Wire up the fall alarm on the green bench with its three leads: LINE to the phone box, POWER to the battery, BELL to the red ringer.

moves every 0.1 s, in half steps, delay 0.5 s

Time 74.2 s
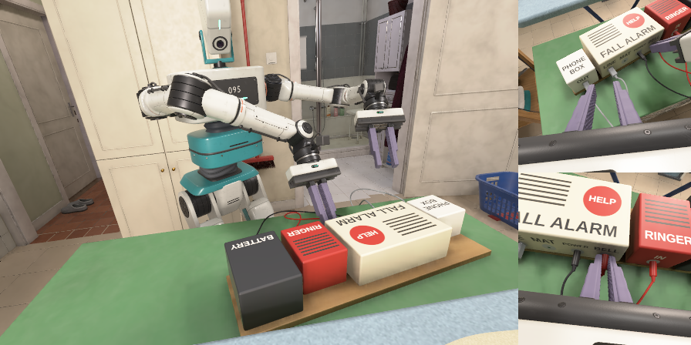C522 R536591377519577439404500471011e460507393 L582566411491572431401500514032e587530532

R500500500500500500518
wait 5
R498498501
R500492506
R498482510
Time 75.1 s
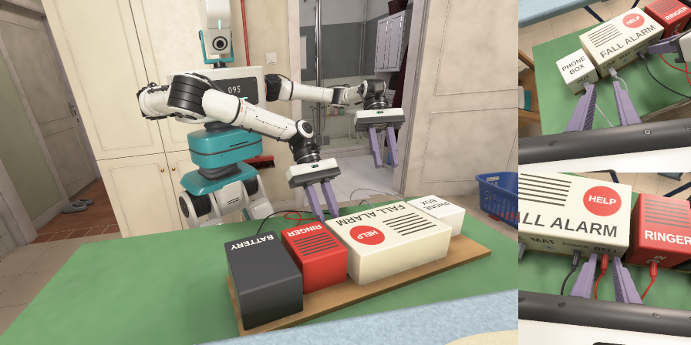C522 R536591377518577439404500471029e460507393 L582566411491572431401500514032e587530532

R496466517
R494452521
R491442532
R487432543
R484428551
R482428555
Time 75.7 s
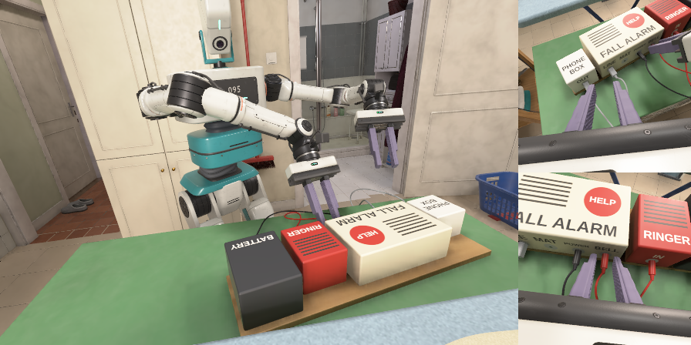C522 R536588379519577439404500471029e460505393 L582566411491572431401500514032e587530532

R485434553e504456517
R487444546
R491460532
R495476518
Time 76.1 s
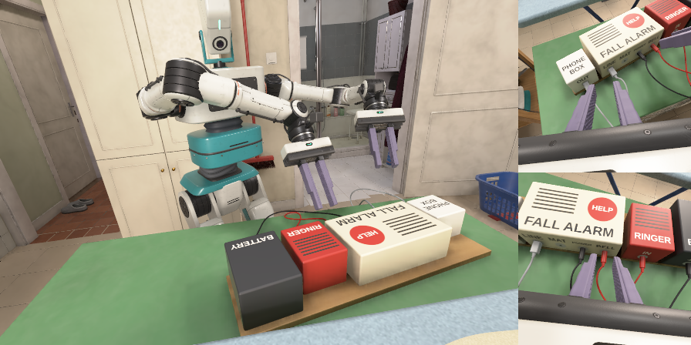C522 R534576385519577439404501471029e459499393 L582566411491572431401500514032e587530532

R498490507
R500498503
hold
hold
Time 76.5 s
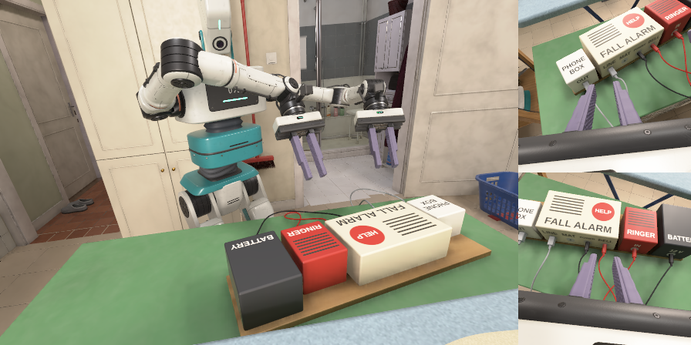C522 R530562397519577439404501471029e459489396 L582566411491572431401500514032e587530532

hold
hold
hold
hold
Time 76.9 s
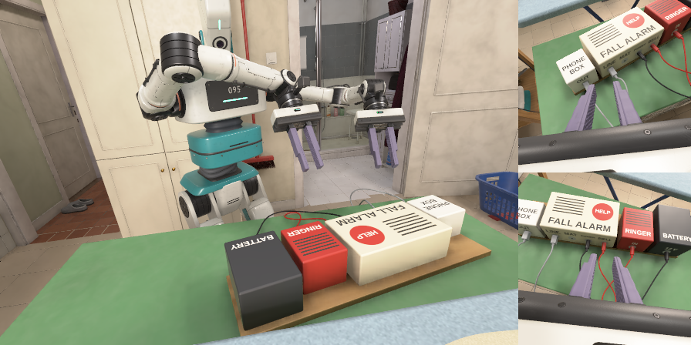C522 R529558399519577439404500471029e459487397 L582566411491572431401500514032e587530532

hold
hold
hold
hold
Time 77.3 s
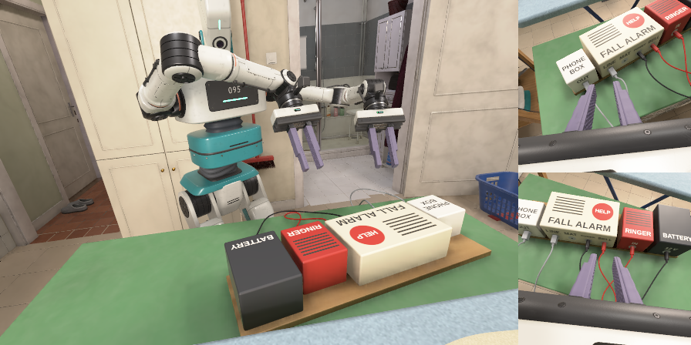C522 R529558399518577439404500471029e459488397 L582566411491572431401500514032e587530532

hold
hold
hold
hold
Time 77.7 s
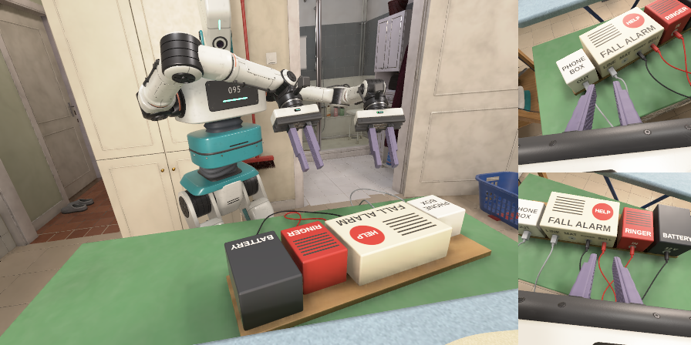C522 R529558399518577439404500471029e459488397 L582566411491572431401500514032e587530532

done
